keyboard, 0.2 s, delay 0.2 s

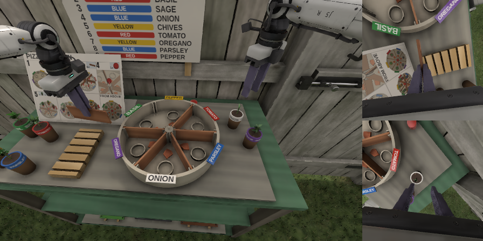R 261 323 468, 0 100 0, 82 0 57, 49. L -350 376 407, 1 100 1, -20 1 -98, 5. Base. Head -5 46. Camera 523, 0 72 69, 100 0 0

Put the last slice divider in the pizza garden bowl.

L> d39 r6 w7 e8 x5
